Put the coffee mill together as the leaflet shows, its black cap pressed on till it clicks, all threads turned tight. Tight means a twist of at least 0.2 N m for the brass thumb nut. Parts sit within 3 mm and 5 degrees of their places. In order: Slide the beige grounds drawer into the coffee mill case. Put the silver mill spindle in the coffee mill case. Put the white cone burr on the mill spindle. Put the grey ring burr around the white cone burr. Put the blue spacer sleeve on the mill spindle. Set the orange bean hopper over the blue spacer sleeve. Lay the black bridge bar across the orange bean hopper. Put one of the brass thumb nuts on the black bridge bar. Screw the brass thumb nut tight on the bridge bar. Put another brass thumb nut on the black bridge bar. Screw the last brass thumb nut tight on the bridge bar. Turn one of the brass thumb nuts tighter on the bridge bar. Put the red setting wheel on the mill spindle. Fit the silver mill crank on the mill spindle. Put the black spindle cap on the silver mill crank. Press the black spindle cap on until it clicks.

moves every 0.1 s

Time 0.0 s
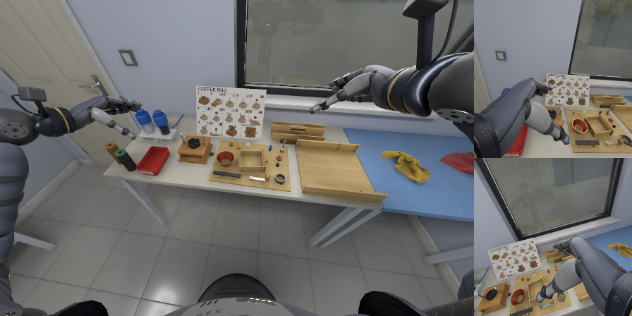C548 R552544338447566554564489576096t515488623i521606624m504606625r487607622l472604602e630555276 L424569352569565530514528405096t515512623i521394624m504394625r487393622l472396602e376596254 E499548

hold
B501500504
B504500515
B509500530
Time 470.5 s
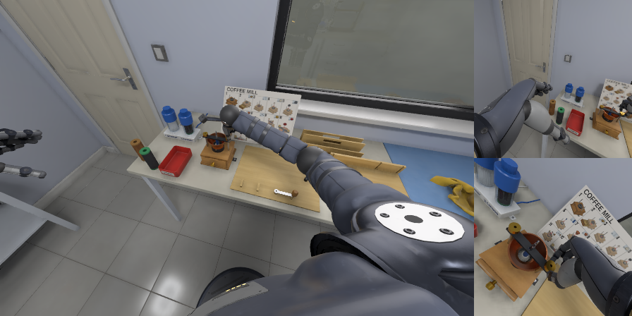C549 R490629396499600500503500600008t510532624i515564624m506545563r490543556l478542551e559595329 L383568313553565554550528418096t515512623i521394624m504394625r487393622l472396602e377595204 E476549

R500499500500516499500t511525491i503480493
R500499500500510500500
Rt513524491
hold
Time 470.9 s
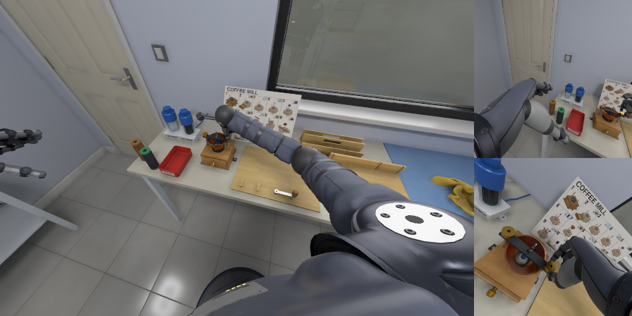C549 R490629396500600500514500599008t510532624i516564624m506545563r490543556l478542551e555595329 L383568313553565554550528418096t515512623i521394624m504394625r487393622l472396602e377595205 E476549

hold
hold
Rt515524490i503481493
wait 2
Rt507513497i500490497
Rt498500500i499500500
Rt498499500i499501500
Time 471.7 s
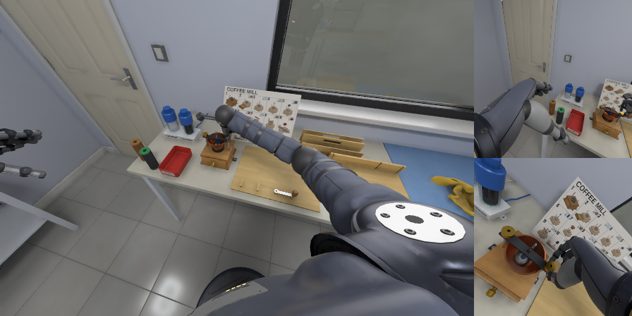C549 R490629396500600500514500599009t511530624i516565625m506545563r490543556l478542551e555595329 L383568313553565554550528418096t515512623i521394624m504394625r487393622l472396602e377595205 E476549

Rt500498500i500503500
Rt501497500i500504500
Rt502492500i500507500m500499503r500499502l500499501
Rt503492500m500499506r500498506l501497503
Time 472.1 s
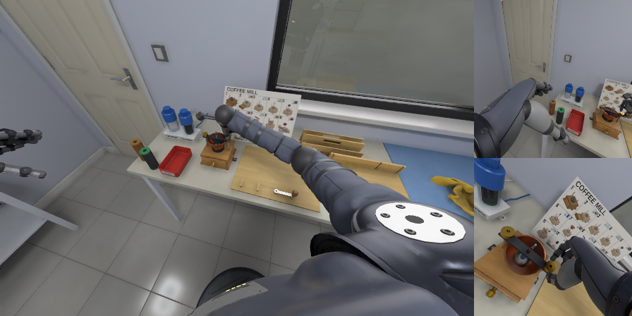C549 R490629396500600500514500599016t510526624i516569625m506545563r490542556l478542551e555595329 L383568313553565554550528418096t515512623i521394624m504394625r487393622l472396602e377595205 E476549

Rt503495500i499502500r500499505l501498505
Rt503498500m500500506r500499503
Rm500500506r500500502l500500502
Rt502500501i500500501r500500502l500500503
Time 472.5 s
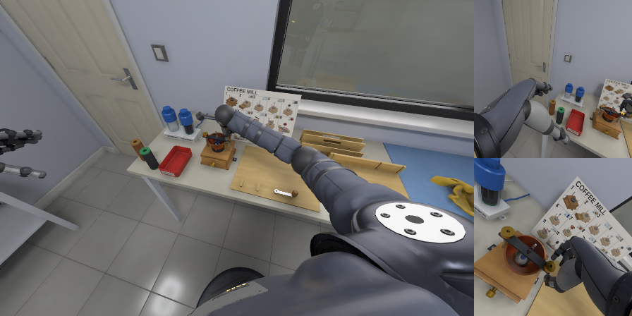C549 R490629396500600500515500599021t514521624i515572625m506544571r490541561l479539556e555595329 L383568313553565554550528418096t515512623i521394624m504394625r487393622l472396602e377595205 E476549

Rr500500502
Rm500500502r500500502l500500503
Rr500500502
Rr500500502
Rr500500502l501500501
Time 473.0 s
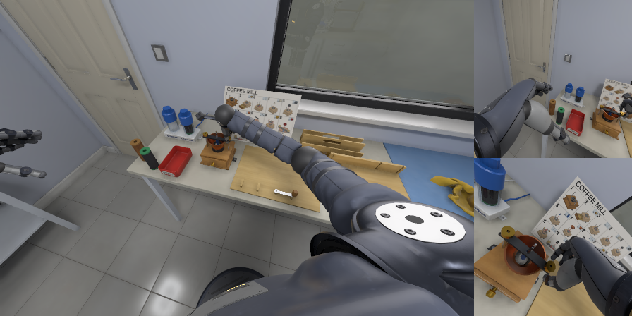C549 R490629396500600500515500599022t515521625i515572626m506544574r490541565l478539559e555595329 L383568313553565554550528418096t515512623i521394624m504394625r487393622l472396602e377595205 E476549

hold
R500500500500496500500
R500500500500488500500
R501500499500483500500e517496501
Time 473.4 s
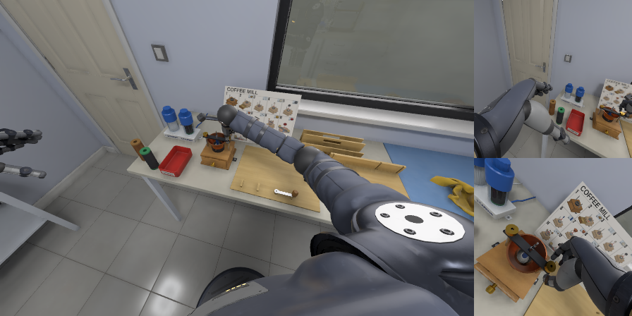C549 R490629396500600500503500600022t515521625i515572626m506544574r490541566l479539560e557595329 L383568313553565554550528418096t515512623i521394624m504394625r487393622l472396602e377595205 E476549

R502500499500482500500
R501499500500482500500
R500500500500482500500
R500500500500481500500
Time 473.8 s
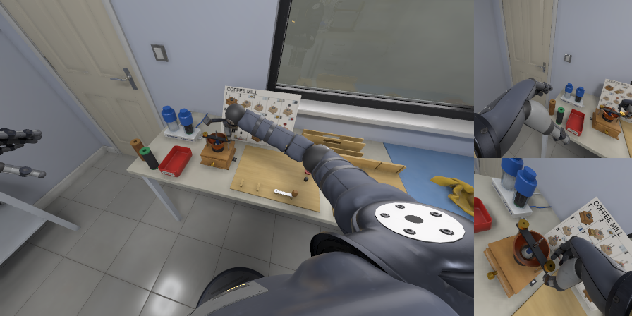C549 R490629396500600500475500597022t515521625i515572626m506544574r490541566l479539560e563593329 L383568313553565554550528418096t515512623i521394624m504394625r487393622l472396602e377595205 E476549

R501500500500481501500
R502500500500482501500
R501500500500482500500
R501500500500482500500
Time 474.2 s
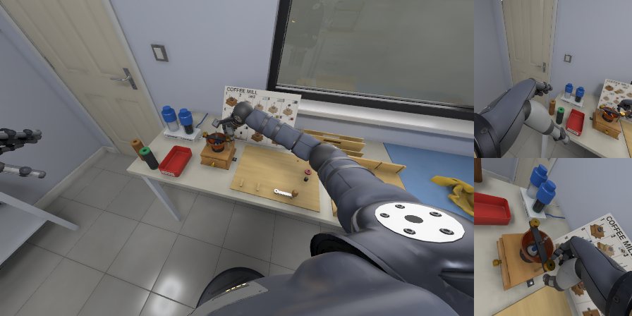C549 R490629396500600500449500586022t515521625i515572626m506544574r490541566l479539560e568592329 L383568313553565554550528418096t515512623i521394624m504394625r487393622l472396602e376595205 E476549

R500499500500482500500
R500499501500486500500
hold
hold
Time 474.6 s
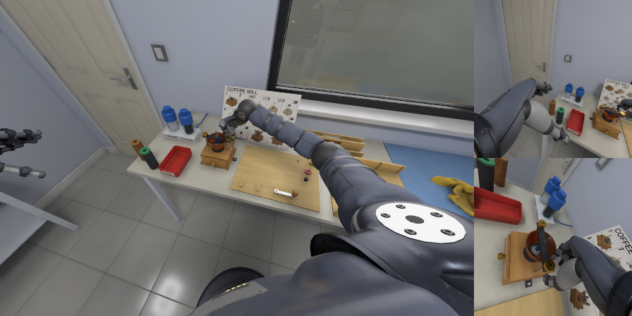C549 R491629396500600500436500577022t515521625i515572626m506544574r490541566l479539560e569590329 L383568313553565554550528418096t515512623i521394624m504394625r487393622l472396602e377595205 E476549

hold
Rt500506500i500493500
hold
Rt500506500i500493500
Rt500506499i500498499
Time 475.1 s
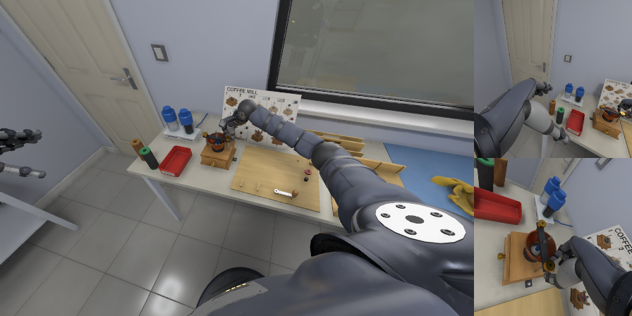C549 R491629396500600500436500577013t515527625i515567626m506544574r490541566l479539560e570590329 L383568313553565554550528418096t515512623i521394624m504394625r487393622l472396602e377595205 E476549

Rt500505499
Rt500505500
Rt500502499i500495499
Rt501508498i502487497m500500497r500500498l500500498
Rt502514495i503481495r500500497
Rt502517495i503479494m500500497l501500497
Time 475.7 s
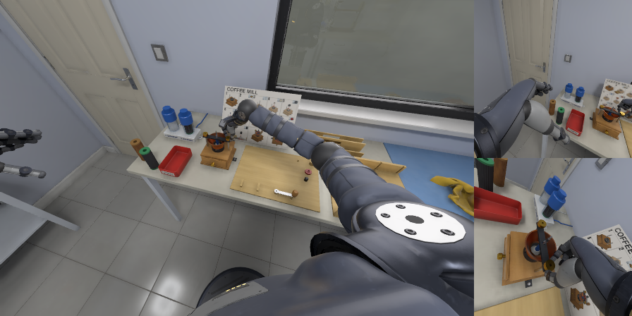C549 R491629396500600500436500577009t515531624i516566625m506544572r490541564l479539558e570590329 L383568313553565554550528418096t515512623i521394624m504394625r487393622l472396602e377595204 E476549

Rt502519493i503478492m500500497r500500497
Rt502521492i504477491m500500497r500500497l501500497
Rt502522492i504476491m500500497
Rt502522492m500500497r499500497l500500498
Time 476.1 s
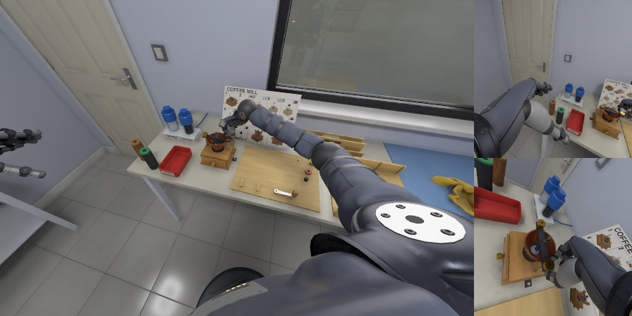C549 R491629396500600500437500577007t516532624i515564625m507544569r491541561l480539555e569590329 L383568313553565554550528418096t515512623i521394624m504394625r487393622l472396602e376595204 E476549

Rm500500497l500500498
Rt502519493i504478492m500500497r500501497l500500498
Rt502522492i504476491m500500497l500501498
R499499498500504500500
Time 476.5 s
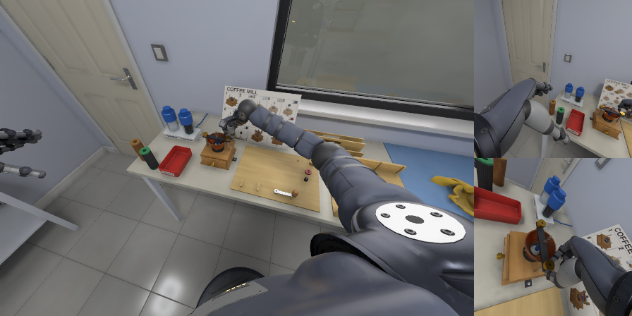C549 R491629396500600500437500578007t515532624i515564625m507544565r490541558l479540552e569590329 L383568313553565554550528418096t515512623i521394624m504394625r487393622l472396602e376595204 E476549

R499499498500511500500m500501498r499501498l500501499
R499500498500516500500
R499499498500518500500
R499499498500519500500m500500499r500501499l500501499
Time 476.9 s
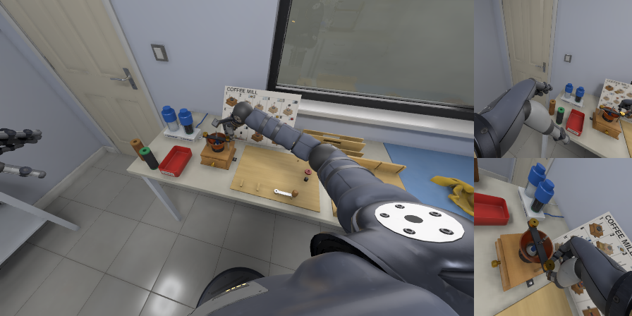C549 R491629396500600500457500590007t512532623i515564625m507545563r490542556l478541552e568592329 L383568313553565554550528418096t515512623i521394624m504394625r487393622l472396602e377595204 E476549

R499500499500519500500
R499499499500518500500t507521492e490501501
R498499498500518500500
R498499499500519500500t509521492
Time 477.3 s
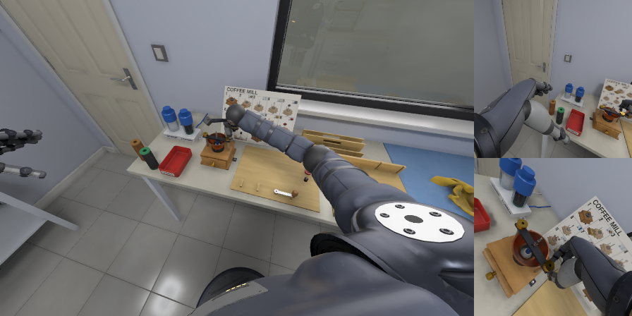C549 R491629396500600500483500599006t509533623i515563625m507545563r490543556l478541551e564593329 L383568313553565554550528418096t515512623i521394624m504394625r487393622l472396602e376595204 E476549

R498499499500519500500
R498499499500519500500t512522492i504478491
R498499498500519500500
R494498498500514501500t512522492i504479492
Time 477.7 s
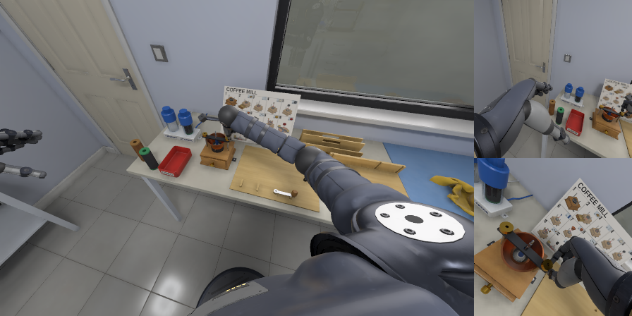C549 R491630396500600500511500599001t511536622i516559624m507545563r490543556l478541551e557595329 L383568313553565554550528418096t515512623i521394624m504394625r487393622l472396602e376595204 E476549

R493498499500507501500t507520493i504479492
hold
hold
hold
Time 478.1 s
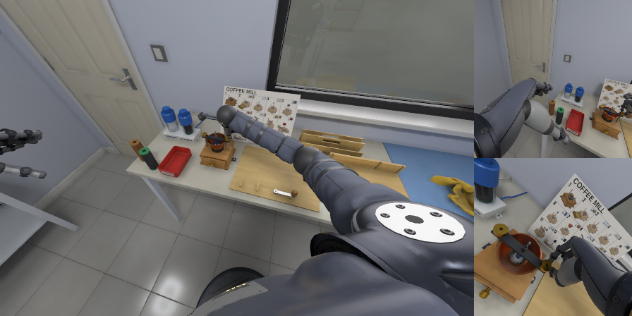C549 R492629396500600500515500599000t510540621i521558624m507545563r490543556l478541551e555595329 L383568313553566554550528418096t515512623i521394624m504394625r487393622l472396602e376595204 E476549

R489499497 L497501498
R490499497 L497501499
hold
hold
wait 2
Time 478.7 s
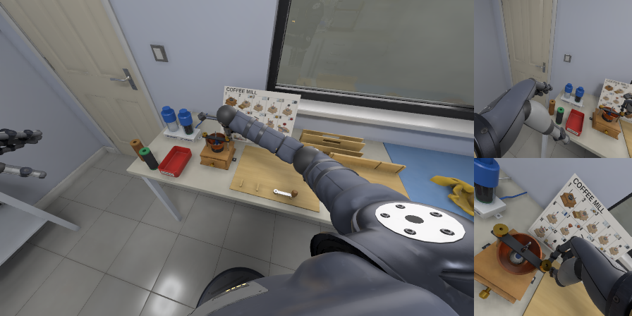C549 R492629396500600500516500599000t509540621i521558625m507545563r490543556l478541551e555595329 L383568313553565554550528418096t515512623i521394624m504394625r487393622l472396602e376595204 E476549

R498500499500500500500
hold
Rt507512495i499480491
R495499496t503505499
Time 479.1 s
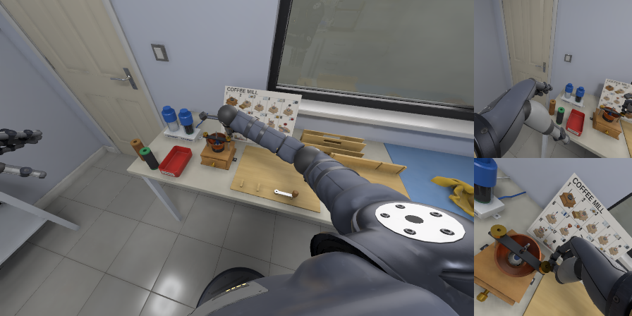C549 R493630397501600500517499599000t513552617i519553623m507545563r490543556l478541551e557595328 L383568313553565554550528418096t515512623i521394624m504394625r487393622l472396602e376595204 E476549

R496499496 L500499498
Rt505506498i503482492
Rt506506497
R500499499500500500500 L500500499 B500500500
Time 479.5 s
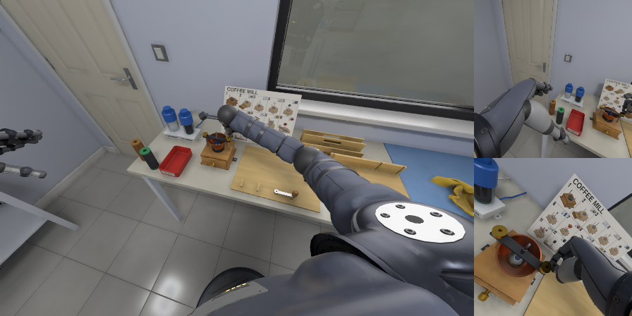C549 R493629397500600500516499599000t510552618i517553624m507545563r490543556l478541551e557595329 L383568313553565554550528418096t515512623i521394624m504394625r487393622l472396602e377595204 E476549

Rt506506496
hold
Rt506506495i504483492
hold
R500499499t506505496i504484493
Ri505486494
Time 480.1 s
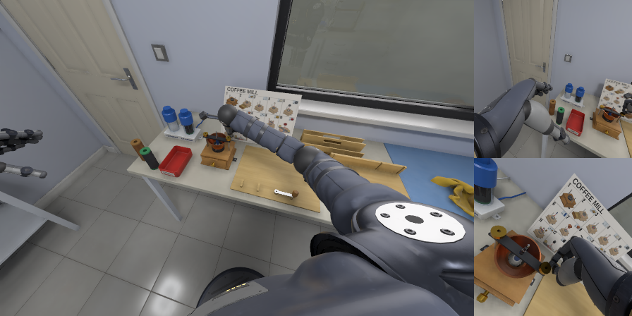C549 R493629397500600500516499599000t509550616i517551623m507545563r490543556l478541551e557595329 L383568313553565554550528418096t515512623i521394624m504394625r487393622l472396602e377595204 E476549

Rt506505496
Ri504488494
Rt502502499
Rt501500501i495492496
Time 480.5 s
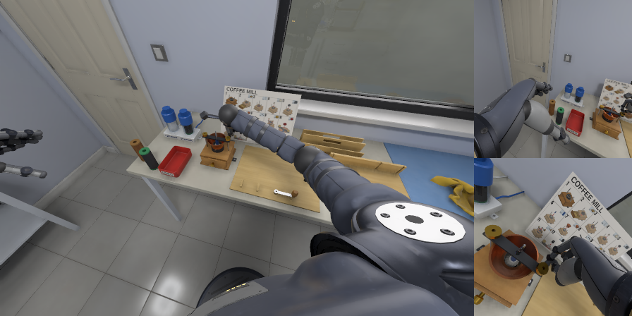C549 R494630398501600500517499599000t514554613i526548622m507545563r490543556l478541551e556594328 L383568313553566554550528418096t515512623i521394624m504394625r487393622l472396602e376595204 E476549

R493498495 L497500496
Rt502501500i495492496
R494498495t501496502i494495497m500500502r500500501l500500501
Rt500482506i493507501m500499506r500499504l501499503
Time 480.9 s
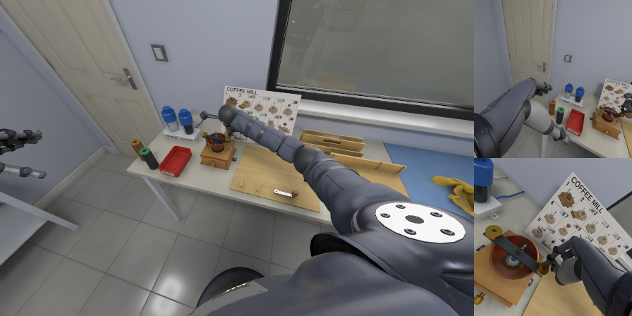C549 R494630398501600501517499599000t515554614i525549623m507545563r490543556l478542551e556594329 L383568313553565554550528418096t515512623i521394624m504394625r487393622l472396602e376595204 E476549

Rt499469508i493521504m500498508r500498508l501498507
Rt501468507i496525504m500500506r500498505l500498505 L499500499
R499500498t503472506i498519503m499500506l500499503
Rt505474506i497508500r500500502l500500502 L500500501
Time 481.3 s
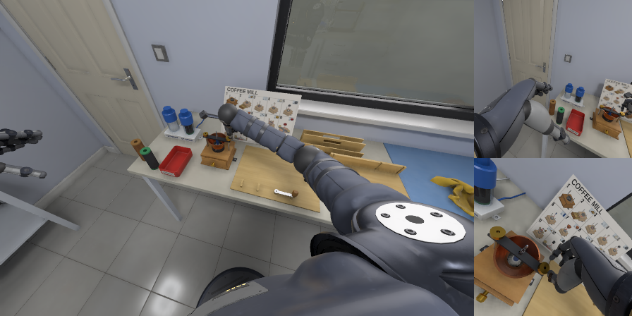C549 R493629398500600500516500599018t512525621i518573627m507544571r490540562l478539557e556594329 L383568313553565554550528418096t515512623i521394624m504394625r487393622l472396602e376595205 E476549

Rt505487503r500500502
Rt501499501i498499499r500500502
Rt499506500r500500502l501500501
Rr500500502
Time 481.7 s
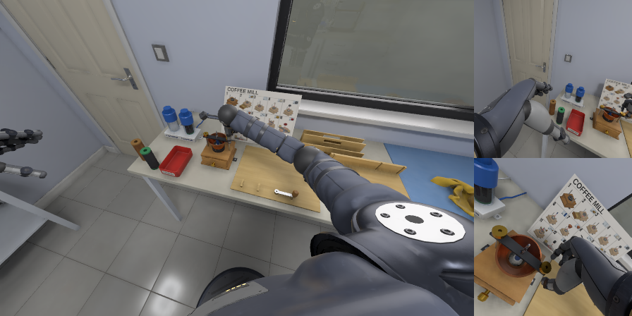C549 R493629397500600500516500599027t516516624i516574626m506544574r490540564l478539559e557595329 L383568313553565554550528418096t515512623i521394624m504394625r487393622l472396602e377595205 E476549

Rt499504500i499500500
Rt500502500l500500501
hold
hold
R495499496500491500500
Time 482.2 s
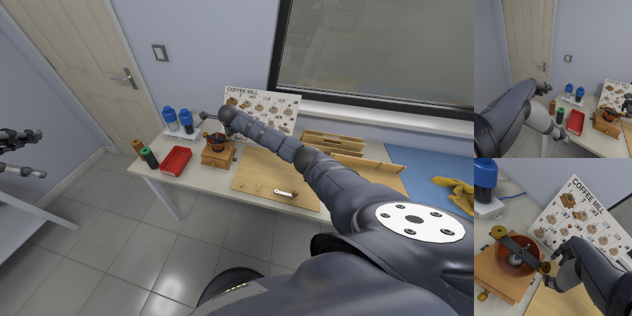C549 R493629397500600500516499599023t515520624i515574626m506544574r490540566l479539560e557595329 L383568313553565554550528418096t515512623i521394624m504394625r487393622l472396602e377595205 E476549

R491499493500483501500
R493500495500481501500
R498500498500481500500t500501501
R501500500500481500500
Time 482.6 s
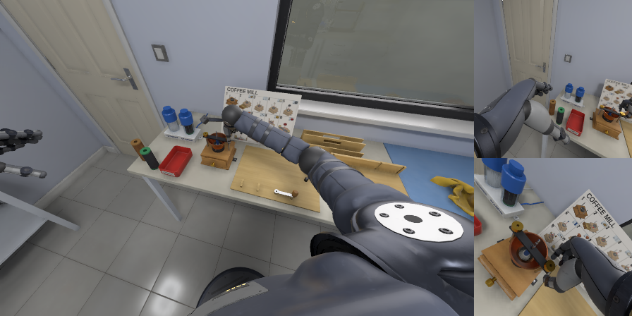C549 R491629396500600501489499599023t515520624i515574626m506544574r490540566l479539560e562594329 L383568313553565554550528418096t515512623i521394624m504394625r487393622l472396602e377595205 E476549

R500500500499482500500
R501500500499482500500
R500500500500482501500
R501500500500482501500
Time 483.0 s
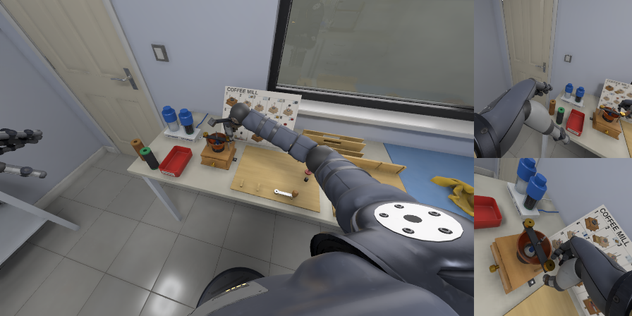C549 R491629396500600500462500593022t515521625i515574626m506544574r490540566l479539560e567593328 L383568313553565554550528418096t515512623i521394624m504394625r487393622l472396602e377595205 E476549

R501500500500482500500
R501499500500482500500
R500500500500483500500
R500500500500489500500
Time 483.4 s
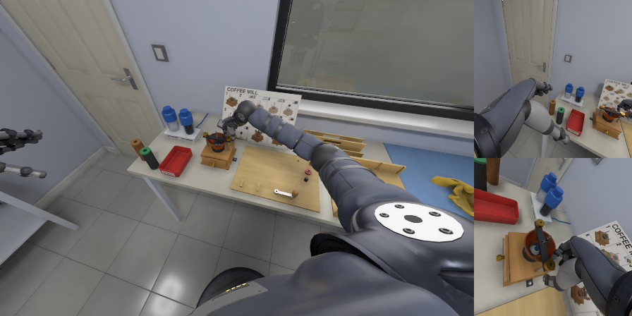C549 R491629395500600500439500579022t515521625i515574626m506544574r490540566l479539560e569592329 L383568313553565554550528418096t515512623i521394624m504394625r487393622l472396602e377595205 E476549

hold
hold
R500500499
R499500499t500505500i500493500
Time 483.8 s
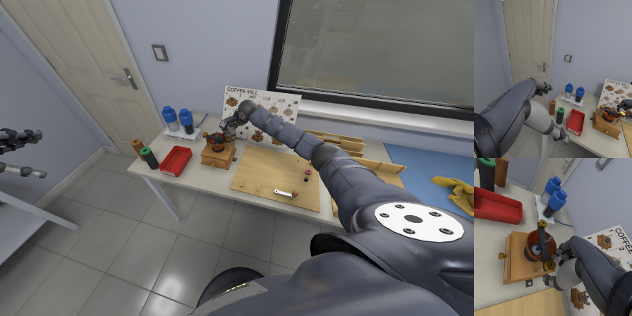C549 R491629395500600500436500577022t515521625i515574626m506544574r490540566l479539560e570591329 L383568313553565554550528418096t515512623i521394624m504394625r487393622l472396602e377595205 E476549

R499500499t500506500i500492500
Rt500506500i500492500
Rt500506500i500497500
Rt500505500
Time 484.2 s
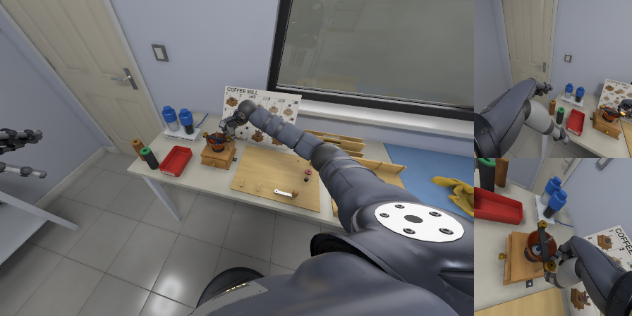C549 R491629395500600500436500577012t515529625i515568627m506543574r490540566l479539560e569591329 L383568313553565554550528418096t515512623i521394624m504394625r487393622l472396602e377595205 E476549

Rt500505499
Rt500506499
Rt500508498i501487497l500500499
Rt502521492i504472490m500500498r500500497l500500497
Rt504534484i507459481m501500497l501500497
Rt505537482i508458479r500500497
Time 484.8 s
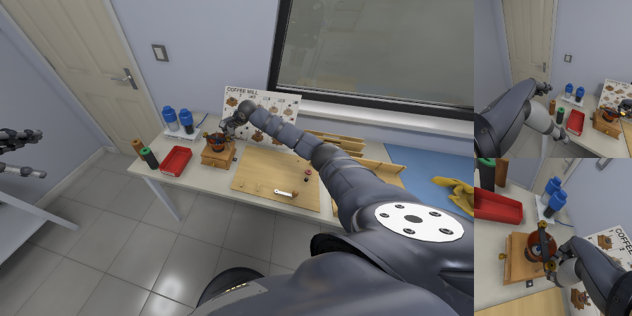C549 R491629395500600500436500577007t514532624i515566626m506543572r490540564l479539557e569591328 L383568313553565554550528418096t515512623i521394624m504394625r487393622l472396602e377595205 E476549

Rm500500497r500500497l501501498
Rt507536482m500500497l501500498
Rm500500497r500500497l500500498
Rm500500497r500500497l500500498
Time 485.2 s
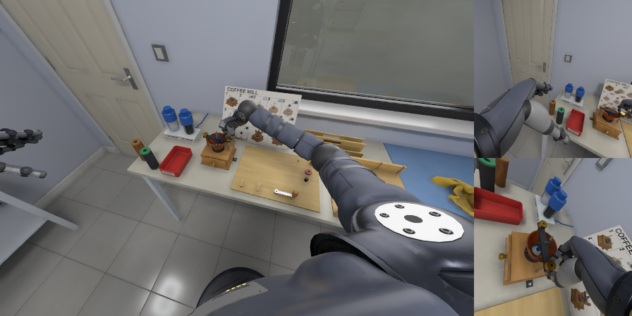C549 R491629395500600500436500577007t514533624i516566626m507544568r490540561l479540555e569591328 L383568313553565554550528418096t515512623i521394624m504394625r487393622l472396602e377595205 E476549

hold
Rm500500497r500501497l500501498
R500500499500501500500
R500500499500507500500m500500497l500501498e500498501
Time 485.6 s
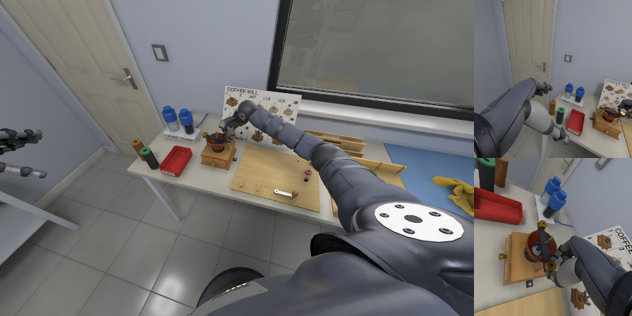C549 R490629395500600500437500578007t514533624i516566626m507544565r490541558l479541553e570592328 L383568313553565554550528418096t515512623i521394624m504394625r487393622l472396602e377595205 E476549

R500500499500513500500
R500500500500516500500i507460479m500501498r499501499
R500500500500517500500
R500500500500517499500t511536482l500501499
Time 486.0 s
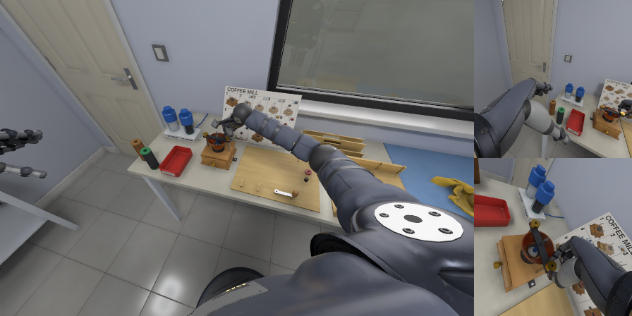C549 R490629395499600500457499590007t509533623i517565626m507545563r490542557l478541552e568592328 L383569313553565554550528418096t515512623i521394624m504394625r487393622l472396602e377595205 E476549

R501499500500516499500t513536482r500501499
R501499500500516500500
R500499499499516500500t515537482i506461480r500501499
R495499496499509500500
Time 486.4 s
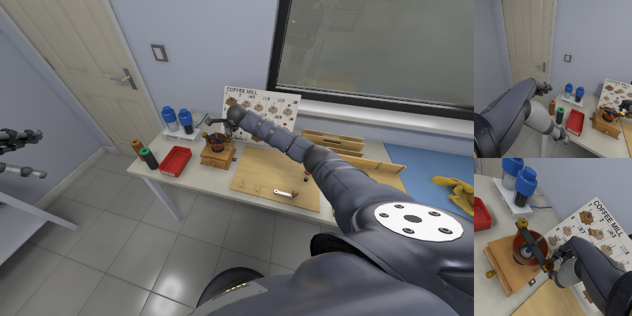C549 R491629395500600500479500598003t510535623i516563625m507545563r490543556l478542551e563594328 L383568313553566554550528418096t515512623i521394624m504394625r487393622l472396602e376595204 E476549

R495499496500503500500
R494499496 L498500498
Rt516534483 L499500498
hold
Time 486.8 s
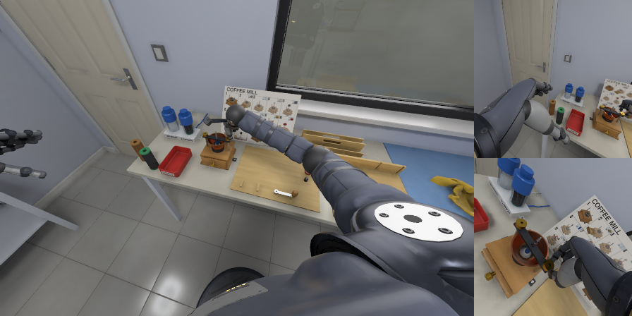C549 R491629396500600500481500598003t509535623i516563625m507545563r490543556l478542551e563594328 L383568313553565554550528418096t515512623i521394624m504394625r487393622l472396602e376595204 E476549

Ri507464481
hold
Rt517534482i507464482
L499500499
R495499496 L500500500
hold
R494499497
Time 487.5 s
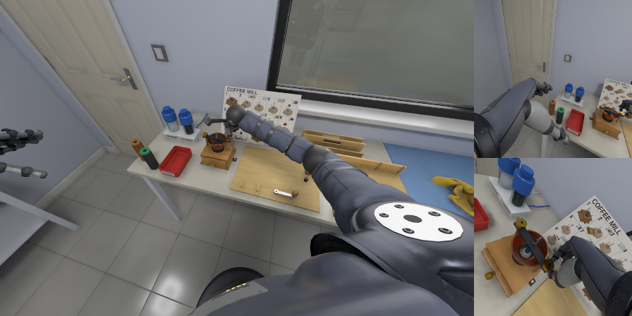C549 R491629396500600500481500598004t510535623i515563625m507545563r490543556l478542551e563594328 L383568313553565554550528418096t515512623i521394624m504394625r487393622l472396602e376595204 E476549

Rt518534482
hold
L498500499
hold
Rt506531484i507468482
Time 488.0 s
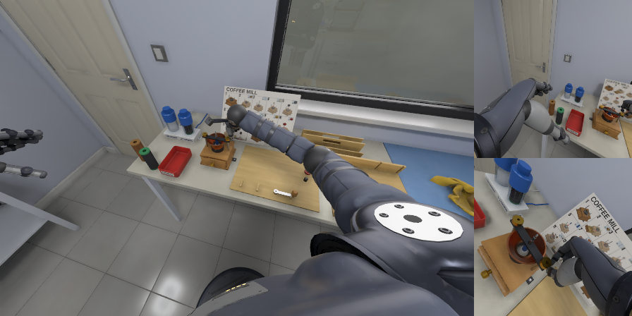C549 R492630396501600500482500598000t516539622i516556624m507545562r490543556l478542551e563594328 L383568313552566554549528418096t515512623i521394624m504394625r487393622l472396602e375595204 E476549

R484497495 L495502498
Rt502529485i505474485
R482497496
R496500499500500500500t500496504i499505503m500499512r500497510l501497509 B500500500
